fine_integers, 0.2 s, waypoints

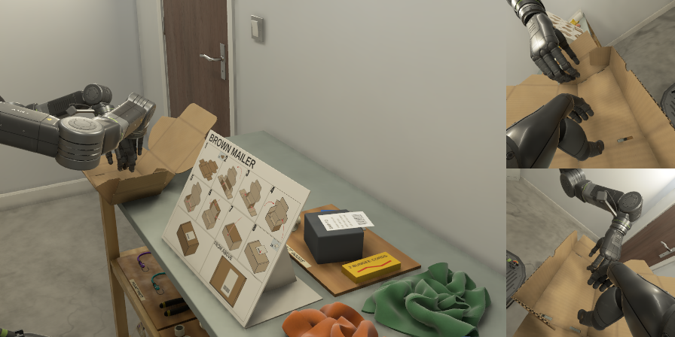R 472 -66 917, -1 3 -100, 5 100 3, 49, tips 15 15 124, 21 79 125, 4 79 125, -12 80 121, -27 82 110. L 472 83 862, -1 1 -100, -24 97 2, 49, tips 16 -15 125, 21 -80 125, 4 -79 125, -13 -80 122, -28 -82 109. Base. Camera 50 -1635 1571, 43 81 -39, 88 -47 -1
47216,-6640,91700,-766,-31336,-516,4933,1521,1474,12441,2070,7900,12507,416,7914,12537,-1249,8010,12132,-2744,8202,10963,47237,8302,86202,3778,-31112,-223,4919,1625,-1541,12483,2115,-7981,12492,362,-7938,12525,-1274,-8034,12160,-2798,-8161,10914,0,0,0

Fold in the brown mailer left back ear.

47324,-5852,86828,-906,-31366,-478,4897,1540,1461,12438,2072,7885,12505,418,8003,12493,-1252,8041,12132,-2739,8193,10963,47416,10380,87150,6740,-30531,-641,4984,1562,-1464,12420,2131,-7966,12497,357,-7953,12527,-1279,-8076,12157,-2797,-8165,10912,-6,0,3
